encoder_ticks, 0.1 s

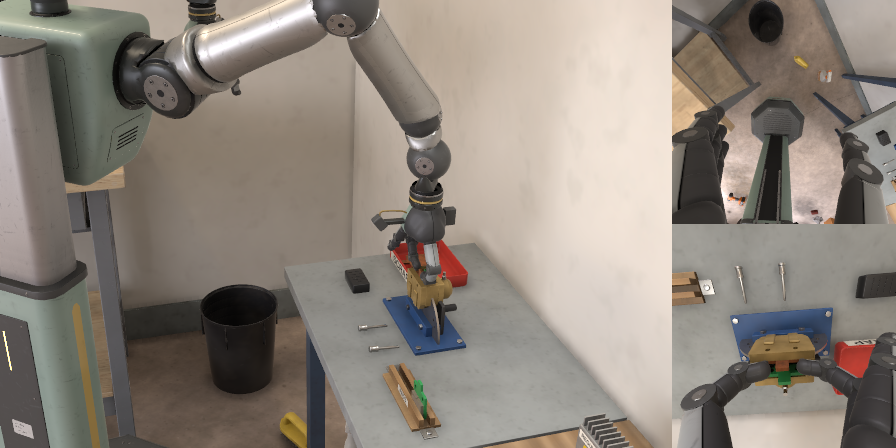R joints 12 122 -64 111 -34 15 57, 222 -637 110, 0 1 -100, 78 63 1, 26, tips 0 -23 129, 23 101 131, 0 21 131, -23 102 130. L joints 131 3 -115 96 -63 38 -87, 484 -33 317, 0 0 -100, 0 -100 0, 126, tips 0 76 145, 23 -74 147, 0 -74 147, -23 -74 147. Torso joints 740. Base. Camera -1090 -1027 912, 82 35 -46, 40 -92 1
2182,3441,1315,3310,1664,2219,2700,26,0,-23,129,23,101,131,0,21,131,-23,102,130,3537,2084,735,3141,1333,2483,1057,126,0,76,145,23,-74,147,0,-74,147,-23,-74,147,740,0,0,2048

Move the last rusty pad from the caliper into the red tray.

2182,3441,1315,3310,1664,2219,2700,24,0,-21,129,23,103,129,0,19,131,-23,102,130,3537,2084,735,3141,1333,2483,1057,126,0,76,145,23,-74,147,0,-74,147,-23,-74,147,740,0,0,2048
